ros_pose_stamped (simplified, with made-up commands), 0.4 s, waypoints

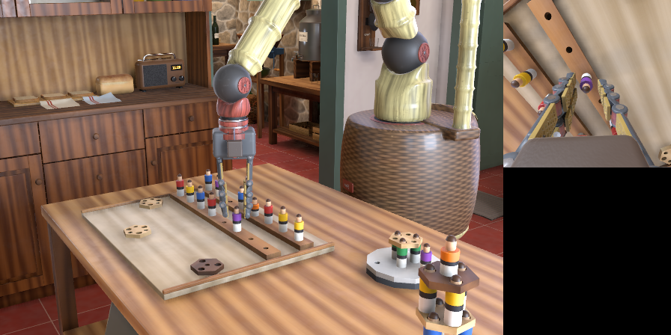R 620 266 80, 0 0 -100, 97 -26 0, 34. Base. Camera 981 1479 537, -30 -91 -28, -95 32 -2
pose: {position: {x: 0.6199, y: 0.2658, z: 0.0803}, orientation: {x: -0.793, y: -0.609, z: 0.000, w: 0.003}}
gripper: {position: 0.0343}
base: {forward: 0.0000, left: 0.0000, turn_left: 0.000}

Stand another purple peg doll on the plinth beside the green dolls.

pose: {position: {x: 0.6192, y: 0.2651, z: 0.0676}, orientation: {x: -0.793, y: -0.609, z: -0.002, w: 0.003}}
gripper: {position: 0.0004}
base: {forward: 0.0005, left: 0.0003, turn_left: 0.000}
